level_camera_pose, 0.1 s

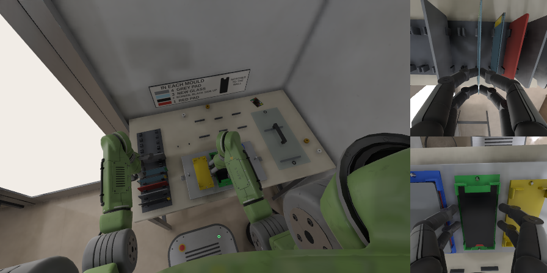R 82 797 317, -1 100 0, -97 -1 -25, 73, tips 18 -45 147, 18 44 146, -18 45 147, -18 -44 147. L -289 762 287, 0 100 0, 25 0 -97, 0, tips 18 5 145, 18 -5 144, -18 -5 144, -18 6 144. Base. Head -15 58. Camera 824, 0 85 53, 100 0 0
R520699329499600500403499475073t500500500i500500500m500500500r500500500 L428690322500600500525500403000t500500500i500500500m500500500r500500500 B500500500 E500500

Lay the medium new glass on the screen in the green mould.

R520696330500600504404501472074 L428687322t500474483i500536472m500536473r500464473
